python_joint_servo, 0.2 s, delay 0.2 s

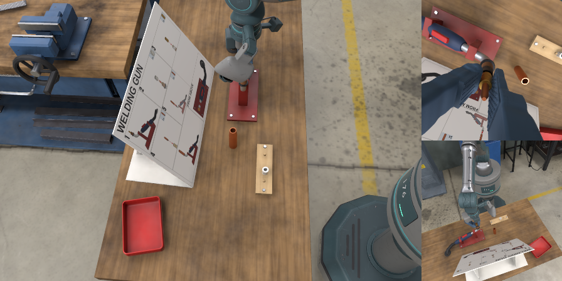R joints 15 36 77 0 67 -28, 641 -162 209, 0 0 -100, -22 97 0, 14. Torso joints 138. Base. Camera 568 440 928, 14 -47 -87, -98 -19 -6
arm.servo_j([0.261, 0.623, 1.353, 0.005, 1.165, -0.488])
arm.gripper.move(0.014)
torso.move(0.138)
base.move(0.000, 0.000, 0.000)

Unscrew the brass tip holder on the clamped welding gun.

arm.servo_j([0.269, 0.615, 1.363, 0.004, 1.165, -1.445])
arm.gripper.move(0.011)
